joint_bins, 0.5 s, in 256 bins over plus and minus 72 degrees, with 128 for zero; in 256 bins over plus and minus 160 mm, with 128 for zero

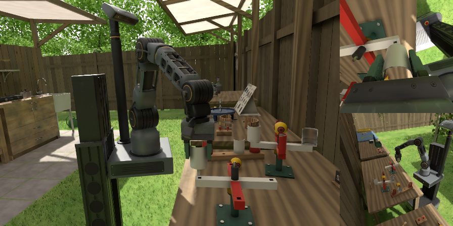R joints 65 16 105 -1 59 40, 242 -389 208, -1 0 -100, -97 24 1, 53. Torso joints 487. Base. Camera 124 -1038 468, 6 98 -19, 100 -7 -5

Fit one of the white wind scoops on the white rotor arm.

128 130 129 128 125 128 126 128 128 128 128
